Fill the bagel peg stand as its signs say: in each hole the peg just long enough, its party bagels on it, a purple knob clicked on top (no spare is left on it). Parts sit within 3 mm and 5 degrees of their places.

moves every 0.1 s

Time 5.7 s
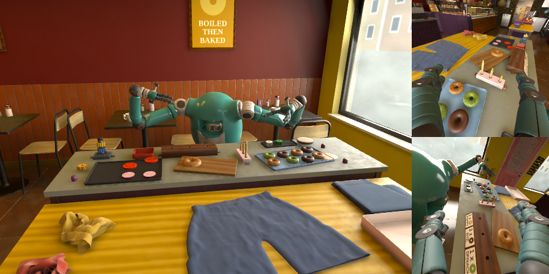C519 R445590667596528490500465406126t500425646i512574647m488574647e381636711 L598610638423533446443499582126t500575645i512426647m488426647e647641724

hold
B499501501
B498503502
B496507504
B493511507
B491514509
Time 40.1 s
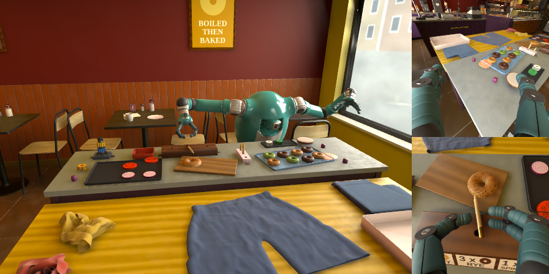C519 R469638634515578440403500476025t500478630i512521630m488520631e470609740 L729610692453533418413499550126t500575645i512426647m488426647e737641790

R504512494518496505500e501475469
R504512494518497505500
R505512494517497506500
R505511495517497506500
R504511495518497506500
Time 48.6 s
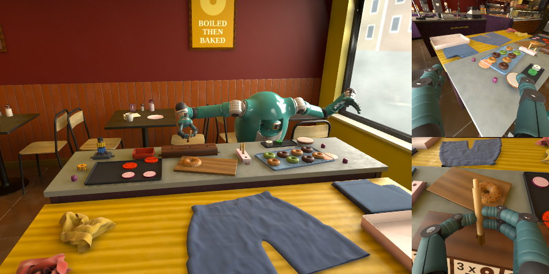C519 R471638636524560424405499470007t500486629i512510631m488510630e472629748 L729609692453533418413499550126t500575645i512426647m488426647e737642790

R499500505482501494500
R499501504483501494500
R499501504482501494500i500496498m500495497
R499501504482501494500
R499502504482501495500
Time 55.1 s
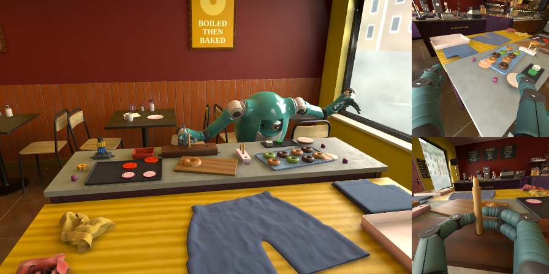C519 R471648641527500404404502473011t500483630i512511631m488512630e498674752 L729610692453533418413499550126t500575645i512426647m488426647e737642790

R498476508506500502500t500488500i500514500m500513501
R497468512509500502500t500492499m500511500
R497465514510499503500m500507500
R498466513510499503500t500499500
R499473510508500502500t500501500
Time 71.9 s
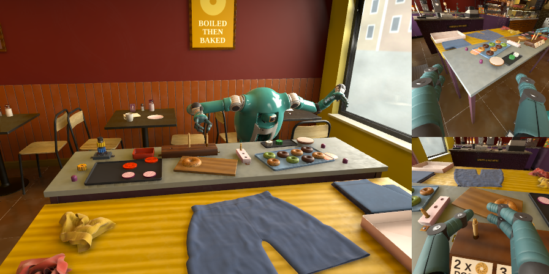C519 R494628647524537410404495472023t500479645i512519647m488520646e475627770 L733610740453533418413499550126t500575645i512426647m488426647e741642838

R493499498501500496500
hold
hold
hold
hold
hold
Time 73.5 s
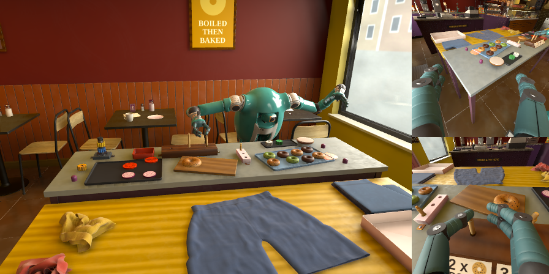C519 R492636646526536410404499472023t500480645i512519647m488520646e475631770 L733610740452533418413499550126t500575645i512426647m488426647e741642838

R499515500t500498501
R499514500
R499511500
hold
hold
R499503499t500495501i500503500m500502500
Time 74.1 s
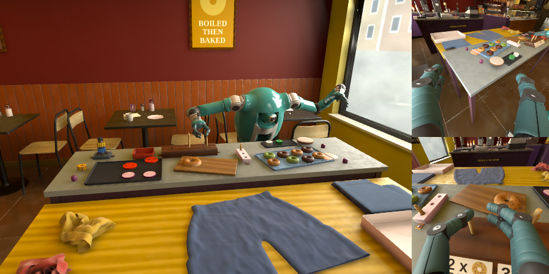C519 R492638646526535410404499472023t500480645i512519647m488520646e475633771 L733610740452533418413499550126t500575645i512426647m488426647e741642838

R500495499
R504486499501499502500t500495501i500502500
R511479500500498503500t500497501
R523483500499496506500t500501500
R535493500498494509500e499485495
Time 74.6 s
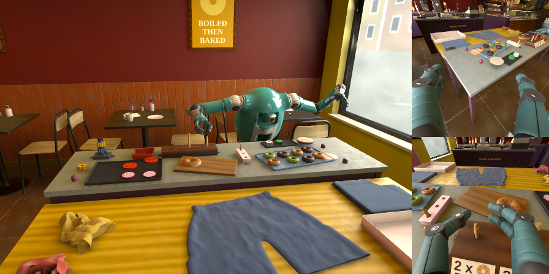C519 R495631646527537411405496470030t500475646i512522647m488522646e475628769 L733609740453533418413499550126t500575645i512426647m488426647e741642838

R543501499497493511500e499484495
R547506499497492511500
R550510500497491511500
R552512500496491512500
R552516499495491512500
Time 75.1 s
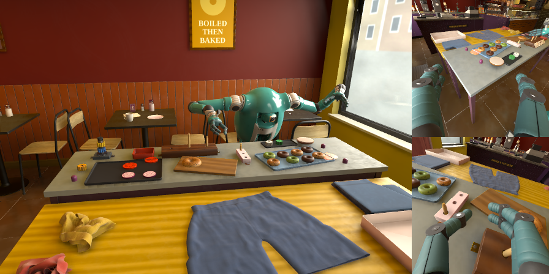C519 R520633645531538413413475458028t500476646i512522647m488522646e475620764 L733609740453533418413499550126t500575645i512426647m488426647e741642838

R550517499495492512500
R544519500496493510500
R537519500496494508500
R526517500497495506500
R516513499498497504500
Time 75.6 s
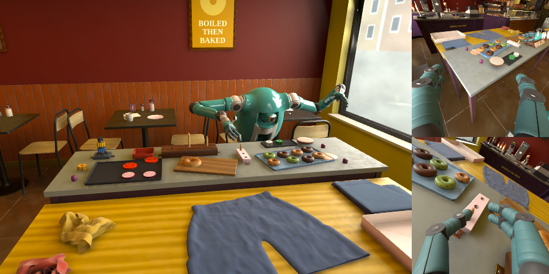C519 R545643645536537415426455449028t500476646i512522647m488522646e478620753 L733610740453533418413499550126t500575645i512426647m488426647e741642838

R507507500
R502502500
hold
hold
hold
R502501496
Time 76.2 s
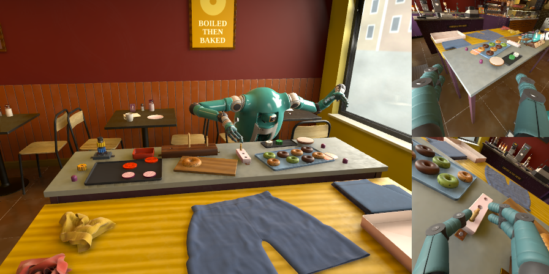C519 R547645645536537415427454449028t500476646i512522647m488522646e478621752 L733610740453533418413499550126t500575645i512426647m488426647e741642838

R504503493t500504500i500497500m500497500
R506507491t500504499m500498500
R506511491t500503500i500497500m500497500
R504511494t500503499i500498499
R502509497t500501500i500499500m500501500
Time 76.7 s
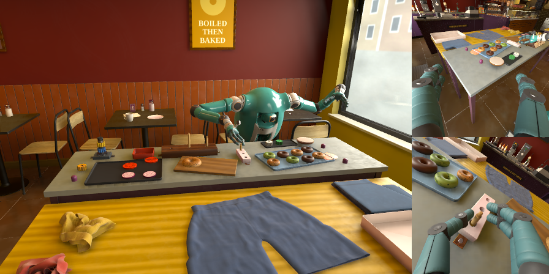C519 R550649641537537415427454449021t500480645i512519646m488519646e480625747 L733610740453533418413499550126t500575645i512426647m488426647e741642838

R501506500m500499500
R500502500
Rm500499500
Rt500504500i500496500m500497500
Rt500505500i500495500m500496500
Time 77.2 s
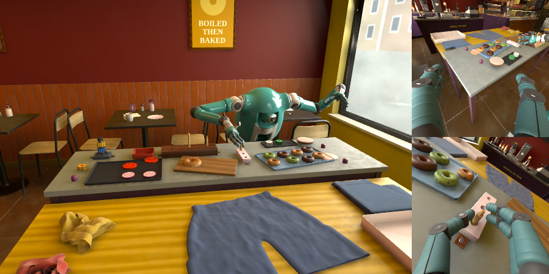C519 R550651640537537415427454449017t500483645i512517647m488517646e480626747 L733610740453533418413499550126t500575645i512426647m488426647e741642838

Rt500505500i500495500m500495500
Rt500505500i500495500m500495500
Rt500505500i500495500m500495500
Rt500505500i500495500m500495500
Rt500499500i500500499m500495500
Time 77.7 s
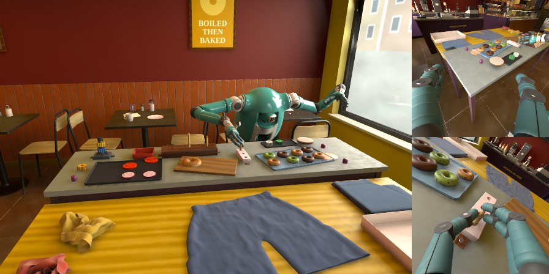C519 R550651640537537415427454449006t500488646i512512647m488511647e480626747 L733610740453533418413499550126t500575645i512426647m488426647e741642838

Rt500503498i500497498m500499499
Rt500507497i500495498m500497498
Rt500508497
Rm500496499
Rt500505498m500495498
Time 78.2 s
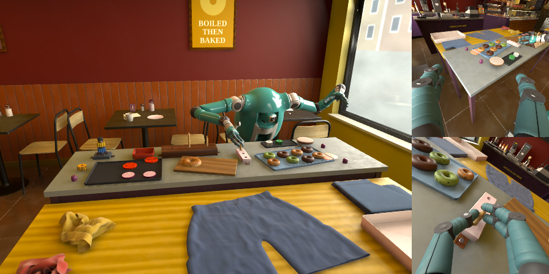C519 R550651640537537415427454449005t500489645i512511647m488511647e480626747 L733610740453533418413499550126t500575645i512426647m488426647e741642838

hold
hold
R500492500
R500483500
R500476500
R499473500
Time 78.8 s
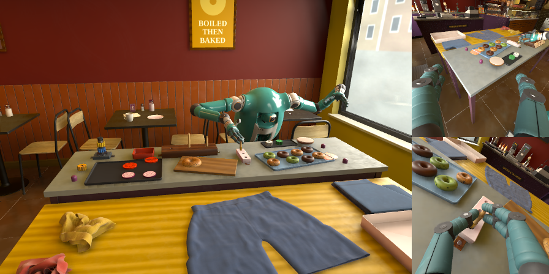C519 R550644640537537415427454449004t500489645i512510646m488511646e480621747 L733610740453533418413499550126t500575645i512426647m488426647e741642838

R493471500500501501500
R487471500500502500500
R479473500500503500500
R471475500500504500500
R463478499500506500500
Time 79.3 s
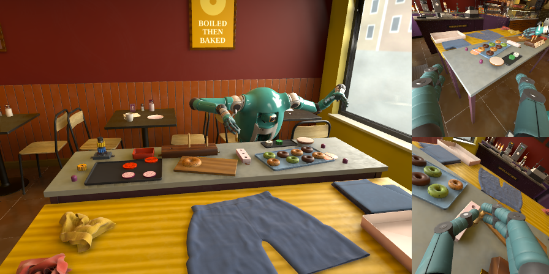C519 R540630640533538413425454452004t500489645i512510646m488511646e478612752 L733610740452533418413499550126t500575645i512426647m488426647e741642838

R458481499500507500500
R454482499499507500500
R452484498499507500500
R450485498500508500500
R449485498500508500500e497504511
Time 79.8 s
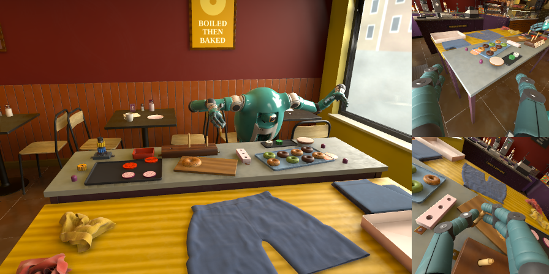C519 R515620640521538410420454462004t500489645i512510646m488511646e476618759 L733610740452533418413499550126t500575645i512426647m488426647e741642838

R448486499500508500500
R448486499500508500500
R449485498499509500500
R449486498499509500500
R448490498500508501500
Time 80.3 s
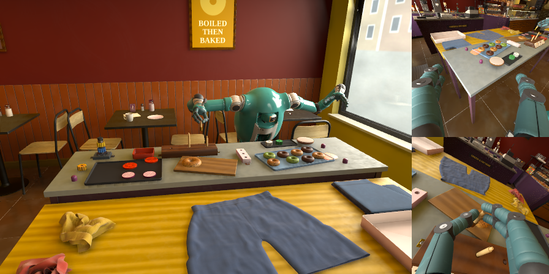C519 R486613639507537407415454475004t500489645i512510646m488511646e475620761 L733610740452533418413499550126t500575645i512426647m488426647e741642838

R447495498500508501500
R448505498500508500500
R451517499500508500500
R457529499500508500500
R464537499499506500500
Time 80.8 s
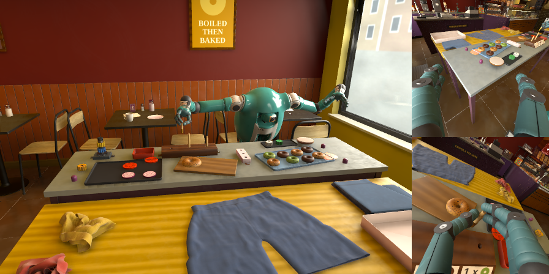C519 R460619639494538408412454487004t500489645i512510646m488511646e475622761 L733610740452533418413499550126t500575645i512426647m488426647e741642838

R473541499499504500500
R481539499500503500500
R489530499500502500500
R494520500500502500500
R498510500
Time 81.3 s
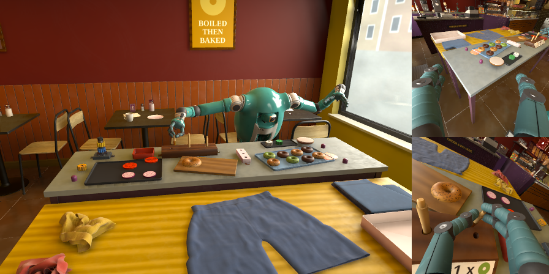C519 R450637639489537408412454492004t500489645i512510646m488511646e476629763 L733610740453533418413499550126t500575645i512426647m488426647e741642838

hold
hold
hold
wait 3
R496501501502500500500
R493503502504500500500
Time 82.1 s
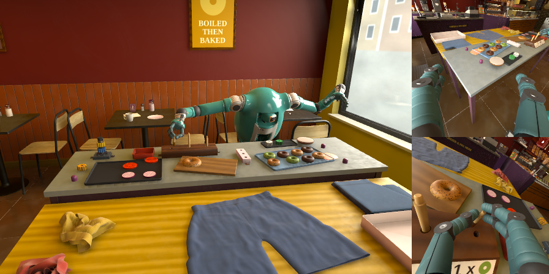C519 R450638639489538408412454492004t500489645i512510646m488511646e476629762 L733610740453533418413499550126t500575645i512426647m488426647e741642838

R490505502505500500500
R489507502506500500500
R491508502505500500500
R495508501503500501500
hold
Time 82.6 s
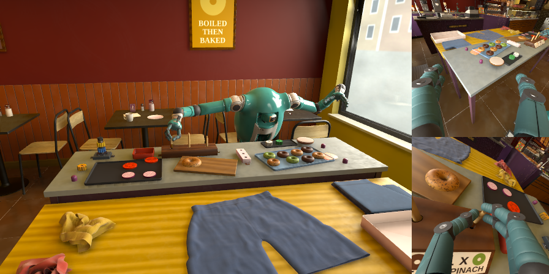C519 R445641640489546412412455487004t500489645i512510646m488511646e476627760 L733610740453533418413499550126t500575645i512426647m488426647e741642838

R499501500
hold
hold
Rt500506498m500494497
R500502500m500493497
R500504500t500507497
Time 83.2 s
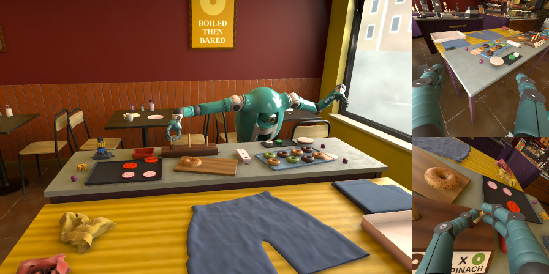C519 R445642640489546412412454487004t500489645i512510646m488511646e476627760 L733610740453533418413499550126t500575645i512426647m488426647e741642838

R500505500
R500505500
R500507500i500496498m500492497
R500500500500500500500t500508497i500495498m500491497
Ri500494498m500490496
